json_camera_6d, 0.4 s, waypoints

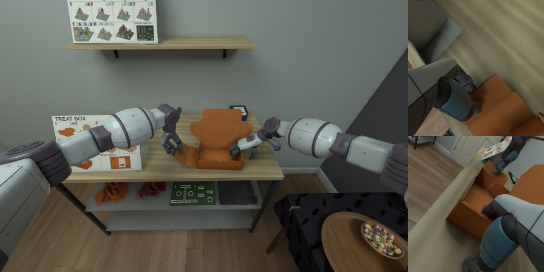R 221 120 916, -2 69 72, -100 -7 3, 76, tips 22 10 153, 30 106 155, 6 107 154. L -135 84 894, 54 70 46, 82 -32 -47, 0, tips 22 -52 152, 30 -72 154, 6 -70 154. Base. Camera 707, 0 -76 -65
{"right": {"position": [0.221, 0.120, 0.916], "rotation": [-0.074, 0.720, -0.690, -0.997, -0.071, 0.034], "gripper": 0.076, "thumb": [0.022, 0.010, 0.153], "index": [0.030, 0.106, 0.155], "middle": [0.006, 0.107, 0.154]}, "left": {"position": [-0.135, 0.084, 0.894], "rotation": [0.185, -0.633, 0.752, 0.821, -0.321, -0.472], "gripper": 0.000, "thumb": [0.022, -0.052, 0.152], "index": [0.030, -0.072, 0.154], "middle": [0.006, -0.070, 0.154]}, "base": [0.000, 0.000, 0.000]}

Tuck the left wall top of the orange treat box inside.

{"right": {"position": [0.221, 0.128, 0.923], "rotation": [-0.071, 0.721, -0.689, -0.997, -0.048, 0.052], "gripper": 0.079, "thumb": [0.022, 0.010, 0.153], "index": [0.031, 0.113, 0.155], "middle": [0.006, 0.107, 0.154]}, "left": {"position": [-0.109, 0.059, 0.873], "rotation": [0.191, -0.631, 0.752, 0.913, -0.167, -0.371], "gripper": 0.000, "thumb": [0.023, -0.062, 0.148], "index": [0.030, -0.065, 0.151], "middle": [0.006, -0.068, 0.152]}, "base": [0.000, 0.000, 0.000]}
